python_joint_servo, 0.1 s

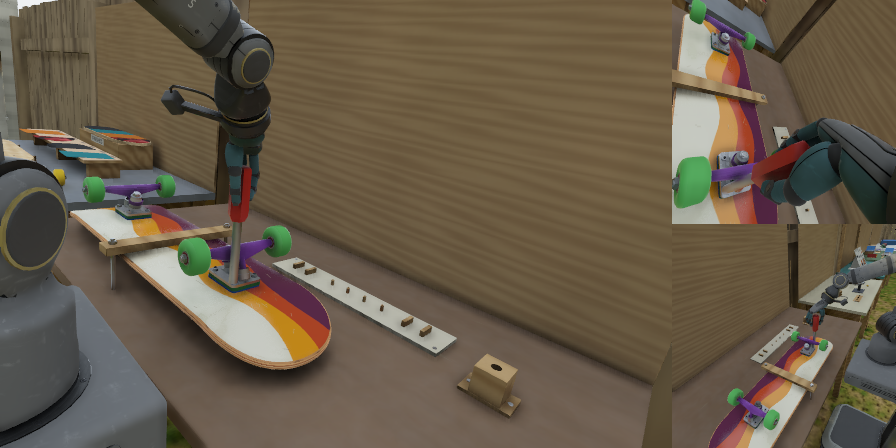R joints -41 -25 -31 134 11 36 -39, 368 98 235, 0 0 -100, 75 66 0, 29, tips 13 19 105, 18 60 106, 3 60 106. Torso joints 585. Base. Camera 33 -398 377, 72 64 -28, 68 -72 14
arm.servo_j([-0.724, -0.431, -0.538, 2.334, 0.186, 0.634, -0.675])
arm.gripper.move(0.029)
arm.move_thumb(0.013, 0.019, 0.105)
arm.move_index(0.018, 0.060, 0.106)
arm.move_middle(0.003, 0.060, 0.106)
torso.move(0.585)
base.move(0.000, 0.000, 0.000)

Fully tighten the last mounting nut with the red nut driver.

arm.servo_j([-0.709, -0.434, -0.521, 2.340, 0.176, 0.627, -0.650])
arm.gripper.move(0.026)
arm.move_thumb(0.013, 0.020, 0.105)
arm.move_index(0.018, 0.058, 0.105)
arm.move_middle(0.004, 0.058, 0.106)
